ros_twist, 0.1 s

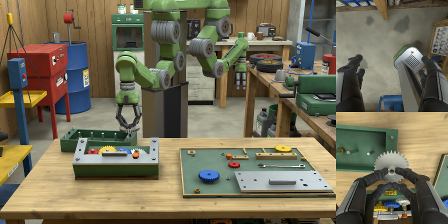R 221 -554 986, 5 -4 -100, 73 68 1, 12, tips 18 -14 146, 18 14 146, -18 5 143, -18 -6 143. L 70 467 944, 0 0 -100, 66 -76 0, 126, tips 18 74 147, 18 -74 147, -18 -74 147, -18 74 147. Base. Camera 1321 -1444 1498, -67 68 -31, 71 70 0

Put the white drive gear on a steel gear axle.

right_twist: {linear: {x: -0.206, y: -0.068, z: -0.036}, angular: {x: 0.02, y: 0.02, z: -0.90}}
right_gripper: {position: 0.000}
right_thumb: {thumb_x: 0.000, thumb_y: 0.000, thumb_z: 0.000}
right_index: {index_x: 0.000, index_y: 0.000, index_z: 0.000}
right_middle: {middle_x: 0.000, middle_y: 0.000, middle_z: 0.000}
right_ring: {ring_x: 0.000, ring_y: 0.000, ring_z: 0.000}
left_twist: {linear: {x: 0.000, y: 0.000, z: 0.000}, angular: {x: 0.00, y: 0.00, z: 0.00}}
left_gripper: {position: 0.126}
left_thumb: {thumb_x: 0.000, thumb_y: 0.000, thumb_z: 0.000}
left_index: {index_x: 0.000, index_y: 0.000, index_z: 0.000}
left_middle: {middle_x: 0.000, middle_y: 0.000, middle_z: 0.000}
left_ring: {ring_x: 0.000, ring_y: 0.000, ring_z: 0.000}
cmd_vel: {linear: {x: 0.000, y: 0.000}, angular: {z: 0.00}}
